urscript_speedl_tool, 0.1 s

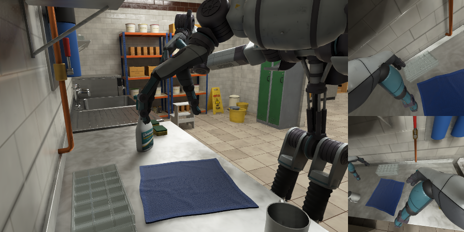R 33 38 981, 38 77 -50, -92 31 -23, 119, tips 21 -14 152, 30 130 154, 6 130 155. L -9 136 552, 0 100 0, 93 0 38, 119, tips 22 14 152, 30 -130 154, 6 -130 154. Camera 425, -1 26 97, 100 2 0

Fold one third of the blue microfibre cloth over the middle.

speedl(in_tool([0.068, -0.033, 0.030, 0.04, -0.09, -0.07]), a=5) # right
rq_move(0) # right
set_thumb([0.000, 0.000, 0.000]) # right
set_index([0.000, 0.000, 0.000]) # right
set_middle([0.000, 0.000, 0.000]) # right
speedl(in_tool([-0.001, 0.000, 0.000, 0.00, 0.00, 0.00]), a=5) # left
rq_move(0) # left
set_thumb([0.000, 0.000, 0.000]) # left
set_index([0.000, 0.000, 0.000]) # left
set_middle([0.000, 0.000, 0.000]) # left
